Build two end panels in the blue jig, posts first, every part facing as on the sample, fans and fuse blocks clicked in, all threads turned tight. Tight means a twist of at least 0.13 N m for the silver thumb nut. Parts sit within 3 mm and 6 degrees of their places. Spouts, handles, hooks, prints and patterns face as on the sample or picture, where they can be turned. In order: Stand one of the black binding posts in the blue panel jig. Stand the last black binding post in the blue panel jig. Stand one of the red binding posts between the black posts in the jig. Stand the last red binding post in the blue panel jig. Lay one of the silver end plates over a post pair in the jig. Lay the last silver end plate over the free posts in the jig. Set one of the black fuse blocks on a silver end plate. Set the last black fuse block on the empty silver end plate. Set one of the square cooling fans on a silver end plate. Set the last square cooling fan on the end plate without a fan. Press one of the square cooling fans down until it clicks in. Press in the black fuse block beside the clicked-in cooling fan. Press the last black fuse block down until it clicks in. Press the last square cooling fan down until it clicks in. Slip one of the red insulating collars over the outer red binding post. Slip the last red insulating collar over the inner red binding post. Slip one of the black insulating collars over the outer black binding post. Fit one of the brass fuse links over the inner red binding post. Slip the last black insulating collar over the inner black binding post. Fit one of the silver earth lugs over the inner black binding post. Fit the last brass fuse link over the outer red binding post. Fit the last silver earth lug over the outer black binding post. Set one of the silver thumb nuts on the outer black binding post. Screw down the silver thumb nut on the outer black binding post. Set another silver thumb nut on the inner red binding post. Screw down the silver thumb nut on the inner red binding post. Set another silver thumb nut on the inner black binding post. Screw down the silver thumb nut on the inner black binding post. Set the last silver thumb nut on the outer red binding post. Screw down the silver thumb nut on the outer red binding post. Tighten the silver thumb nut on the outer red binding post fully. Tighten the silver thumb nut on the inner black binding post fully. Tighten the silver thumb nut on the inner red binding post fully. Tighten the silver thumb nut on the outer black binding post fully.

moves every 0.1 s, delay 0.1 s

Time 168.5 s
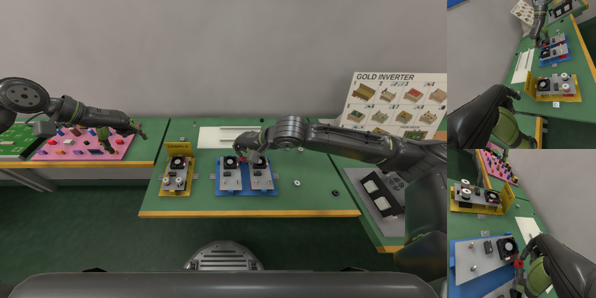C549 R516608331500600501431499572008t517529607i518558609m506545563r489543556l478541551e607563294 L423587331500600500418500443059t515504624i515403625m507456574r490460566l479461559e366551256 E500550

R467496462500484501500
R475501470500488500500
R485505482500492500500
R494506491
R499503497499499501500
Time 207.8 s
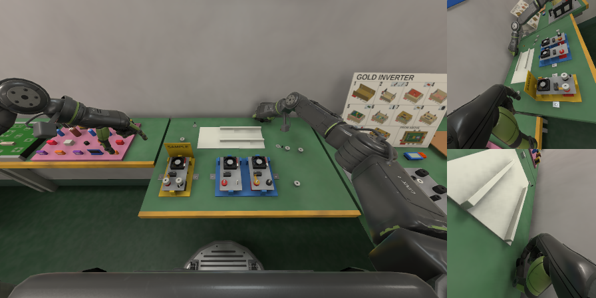C550 R551624406513586549404500527007t518531606i518561608m506544572r491540564l479539558e585571306 L423588331500600500418500443059t515504624i515403625m507456574r490460566l479461559e366551255 E500550

Rm500500497r500500497
Rm500500497l501501498
Rm500500497r500500497l500500498
R501499499
R501495499m500500497r499500497l500500498
R500490497
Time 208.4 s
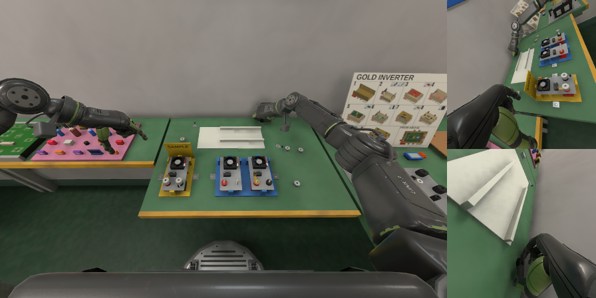C550 R551623406513586548404500527006t518531606i518561608m506544567r491540560l479539555e585571306 L423588331500600500418500443059t515504624i515403625m507456574r490460566l479461559e366551255 E500550

R496486489500498500500m500500497r500501498l500501498
R492485478500496500500e523491491
R488486465500495500500m500501498r500501498l500501498
R483488454499493500500
R480489449499492500500
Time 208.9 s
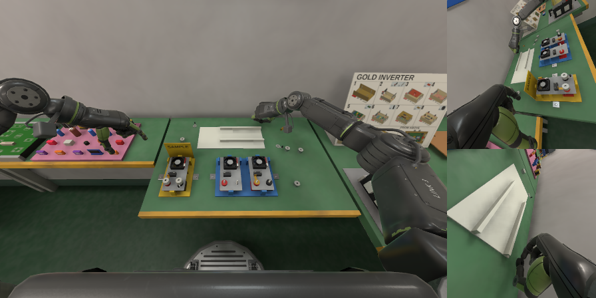C550 R546617395511586549402500521006t518531606i518561608m506544564r490541557l479541552e595567302 L423588331500600500418500443059t515504624i515403625m507456574r490460566l479461559e366551255 E500550

R479490448499492501500m500501499r499502499l500501499
R479491447499491501500e522492484
R479492447499491500500
R479491447499491500500
R479491447499491501500
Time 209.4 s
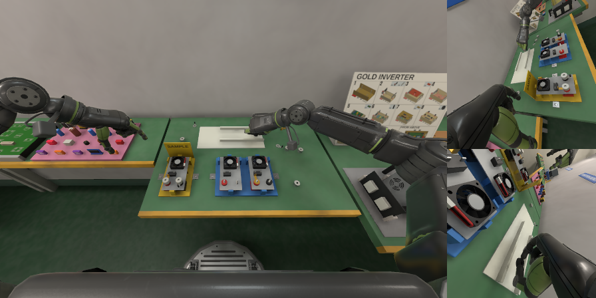C549 R534612367503587550400500506007t518531606i518561608m506545563r490543556l478542551e608563292 L423587331500600500418500443059t515504624i515403625m507456574r490460566l479461559e366551255 E500550

R479492448499492501500
R479492448500492500500
R479492447500491500500e507495493
R479492447500491500500
R479493448500491500500
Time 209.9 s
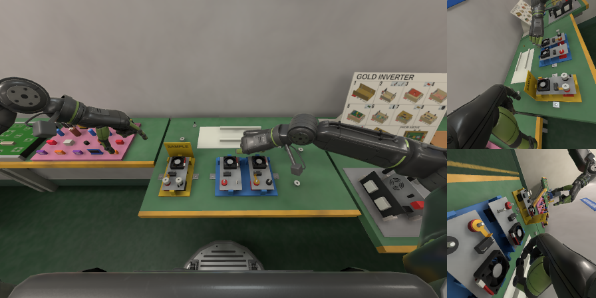C549 R522608339495587550401500490007t518531606i518561608m506545563r490543556l478542551e614562286 L423587331500600500418500443059t515504624i515403625m507456574r490460566l479461559e366551255 E500550

R479494449500492500500
R481496453500493501500
R485500460500493501500
R490504473500495500500
R495506486500498500500
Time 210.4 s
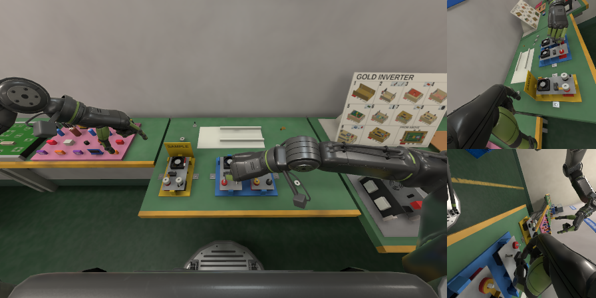C549 R511607315488586549403500476007t518531606i518561608m506545563r490543556l478542551e614564286 L423587332500600500418500443059t515504624i515403625m507456574r490460566l479461559e367551256 E500550

R498505494
hold
hold
hold
R501500501500499499500
R502502501499499499500
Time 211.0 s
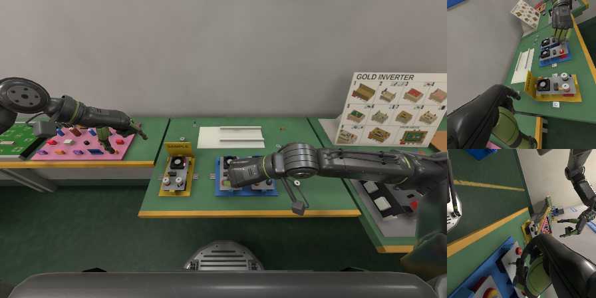C549 R510609313488586549403500476007t518531606i518561608m506545563r490543556l478542551e613565286 L423587331500600500418500443059t515504624i515403625m507456574r490460566l479461559e367551256 E500550

R502503500
R501505499
R501508499
R501510499
R501509500
